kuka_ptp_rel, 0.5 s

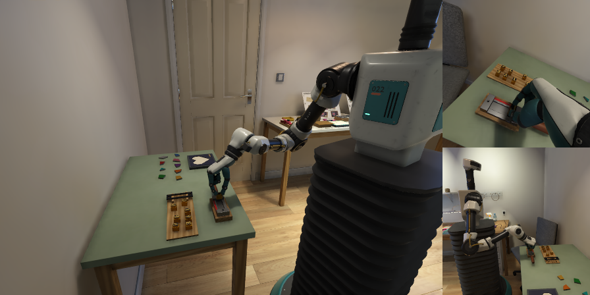R joints -13 34 124 22 -63 42, 411 -311 848, 11 27 -96, 96 -29 3, 4, tips 15 34 124, 16 59 125, 6 45 63, -10 43 56, -22 42 51. Torso joints 353. Camera 721 270 1280, -45 -82 -36, -88 48 0

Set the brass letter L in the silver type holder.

PTP_REL {A1 -0.12, A2 -1.56, A3 -1.64, A4 -0.63, A5 1.33, A6 -1.54}
GRIP(0.0)
